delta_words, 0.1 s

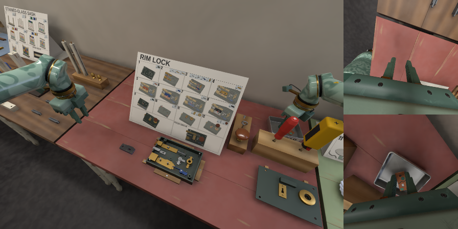R 479 531 417, -1 100 2, 86 0 51, 23. L -353 469 409, 0 100 1, 36 -1 93, 28. Base. Head 0 48. Camera 565, 0 74 67, 100 0 0

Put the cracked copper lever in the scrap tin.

R down 3 close 23 L right 0 B500500500
